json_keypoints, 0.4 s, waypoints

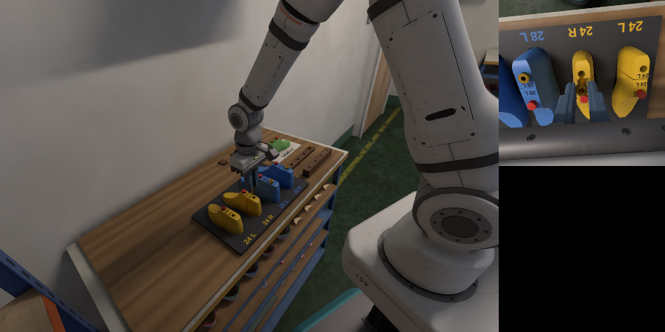R 239 -396 143, 1 0 -100, 94 35 1, 14. Base. Camera 462 78 589, -34 -74 -58, -88 47 -8
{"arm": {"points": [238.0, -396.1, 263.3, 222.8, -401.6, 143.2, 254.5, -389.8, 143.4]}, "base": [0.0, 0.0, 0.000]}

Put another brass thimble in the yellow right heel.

{"arm": {"points": [236.5, -393.0, 245.7, 227.7, -396.1, 125.7, 246.5, -389.1, 125.8]}, "base": [-0.1, 0.0, 0.000]}
